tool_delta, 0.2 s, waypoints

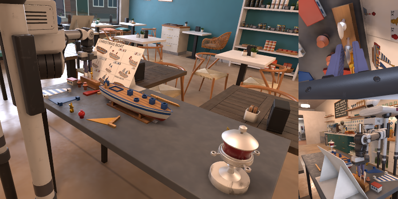R -356 404 1310, -1 100 0, 65 1 76, 17. Base. Camera 502, 3 40 92, 100 -8 0

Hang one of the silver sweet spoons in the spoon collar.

R500500500500500500483 B500500501
